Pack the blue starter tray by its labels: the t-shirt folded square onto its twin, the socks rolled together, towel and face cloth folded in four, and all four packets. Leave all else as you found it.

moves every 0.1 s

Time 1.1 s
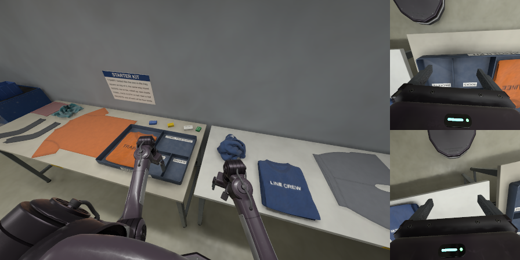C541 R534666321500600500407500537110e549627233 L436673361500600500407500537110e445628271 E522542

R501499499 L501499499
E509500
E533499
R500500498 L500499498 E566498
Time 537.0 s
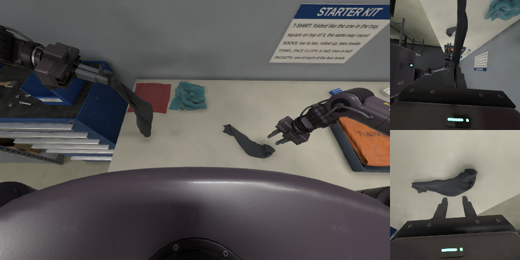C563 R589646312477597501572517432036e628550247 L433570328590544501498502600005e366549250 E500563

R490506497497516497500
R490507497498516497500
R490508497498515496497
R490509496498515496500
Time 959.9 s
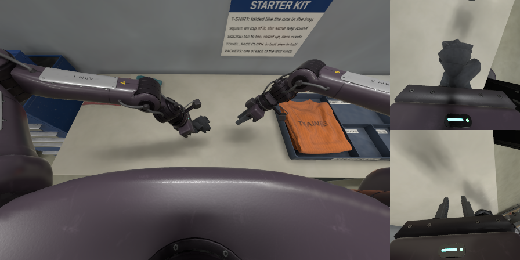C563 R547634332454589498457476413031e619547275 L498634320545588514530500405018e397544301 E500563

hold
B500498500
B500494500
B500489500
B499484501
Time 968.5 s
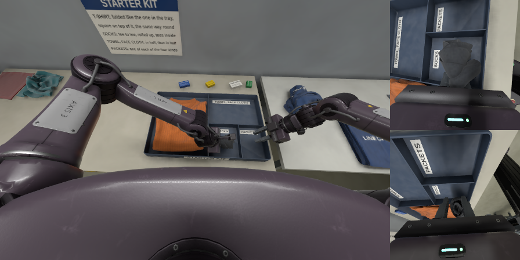C563 R567644315446584500501500400031e626550251 L528658314542587526497530405017e436558314 E500563

L500504499
L500505499
L500505499
L500505499
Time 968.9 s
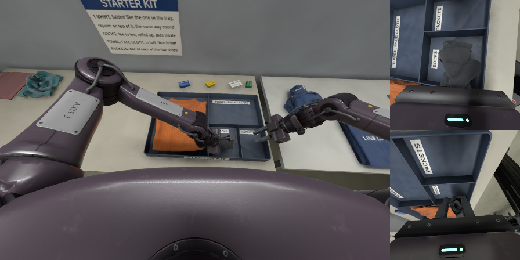C563 R567644315446584500501500400031e626550251 L529661314542587526497530405017e436560314 E500563

L499505499
L499505499
L500505499
L500505499
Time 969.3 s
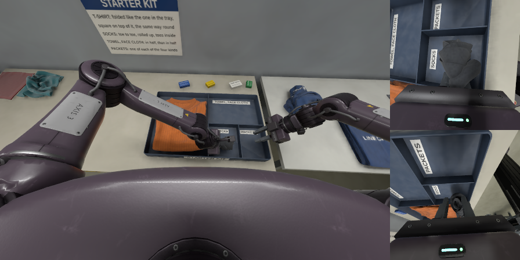C563 R567644315446584500501500400031e626550251 L529663314542587526497530405017e437561314 E500563

L499504499
L500504499
L500505498
L500505498
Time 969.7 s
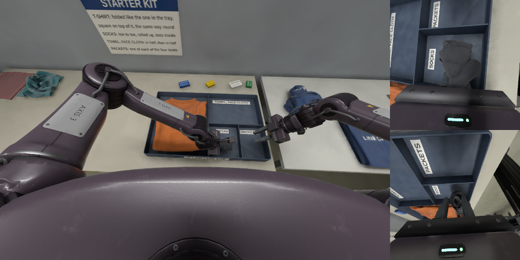C563 R567644315446584500501500400031e626550251 L529666314542587526497530405017e438563313 E500563

L500505499
L500505499
L499505499
L499504499
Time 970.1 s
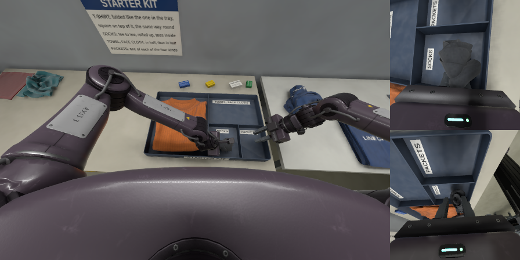C563 R567644315446584500501500400031e626550251 L529668314542587526497530405017e439564313 E500563

L500504499
L500505499
L500505499
L500505499
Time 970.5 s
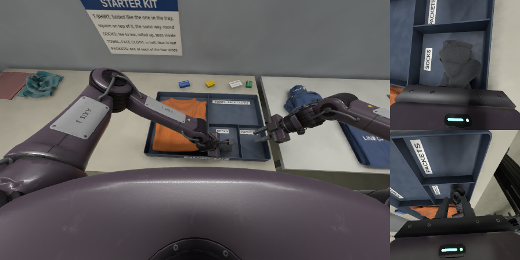C563 R567644315446584500501500400031e626550251 L530671314542587526497530405017e440566313 E500563

L500505499
L500505499
L500504499
hold
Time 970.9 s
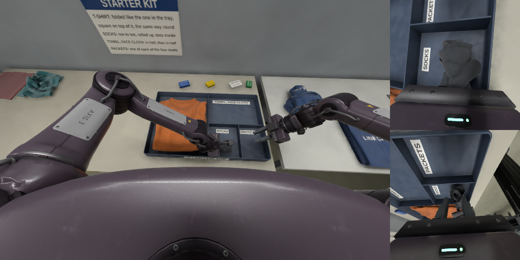C563 R567644315446584500501500400031e626550251 L530673314542587526497530405017e440567312 E500563

L499500499
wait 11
L499499499500500500510
L499500498500500500505
L499500498500500500511
hold
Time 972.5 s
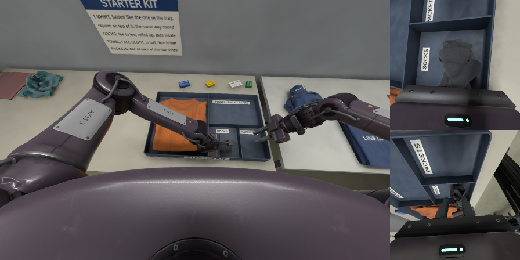C563 R567644315446584500501500400031e626550251 L530673314542587526497529404020e441568312 E500563

hold
L499500499
L499500499500500500506
hold
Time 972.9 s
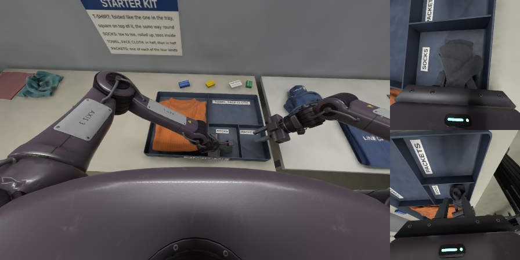C563 R567644315446584500501500400031e626550251 L530674314541587526497529404035e441568312 E500563

L499499499500500500506
hold
L499499499500500500505
hold
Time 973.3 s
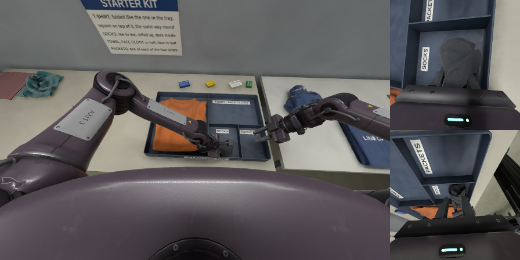C563 R567644315446584500501500400031e626550251 L530674314541587525497529404046e441568312 E500563

hold
hold
hold
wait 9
L497498502501500500509
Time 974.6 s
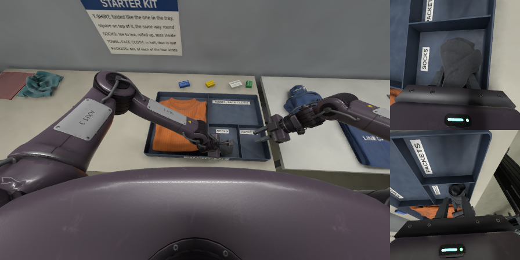C563 R567644315446584500501500400031e626550251 L530673314541587526497529404046e441568312 E500563

L495496504501500500517
L492494504
L490492502500500499518
L489491499
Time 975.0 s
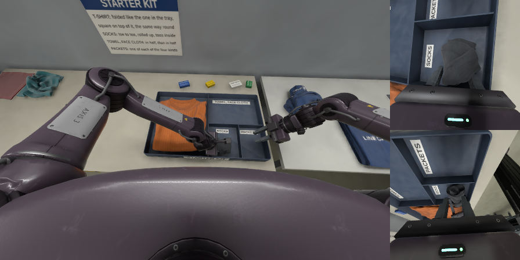C563 R567644315446584500501500400031e626550251 L527671316542587526497530405064e438565313 E500563

L489489497
L490488496
L491487496
L492487496
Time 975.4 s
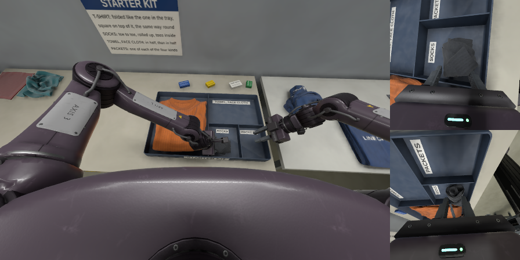C563 R567644315446584500501500400031e626550251 L523666314542587526497530405064e433562313 E500563

L493487496
L493486498
L494486499
L496486499
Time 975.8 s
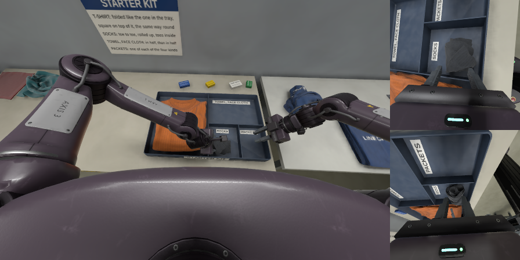C563 R568644315446584500501500400031e626550251 L520660314542587526498530405064e430558313 E500563

L496486499
L496485499
L496485499
L497488499
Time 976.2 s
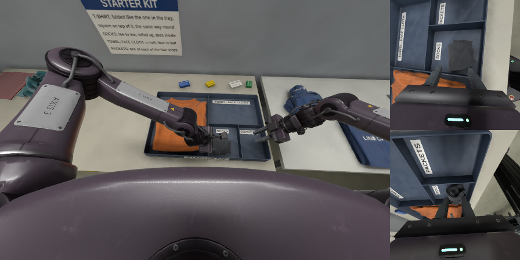C563 R568644315446584500501500400031e626550251 L519654314542587526497530405064e427554313 E500563

L498491499
hold
hold
hold
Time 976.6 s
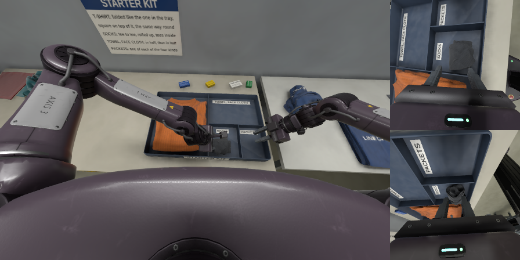C563 R568644315446584500501500400031e626550251 L519652314542587526497530405064e426552313 E500563

R499496500501500499500 L494493499498497500500
R499493501501500498503 L489486500496493500500
R499489502502501497500 L482480500494489499500
R498487502503501496500 L477476500492486499500
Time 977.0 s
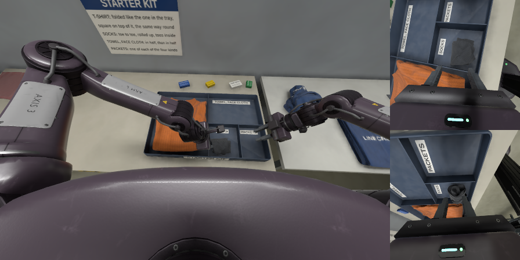C563 R568641316448585501500502400034e626550250 L515647314540588525507524403064e421550312 E500563

R498486503503501496500 L475475501491484499500
R499487504504501496505 L475476501491484499497e479483493
R500488503504501496500 L474480501491484499500e477487491
R499489503503500496500 L473483502491484499500e475490489
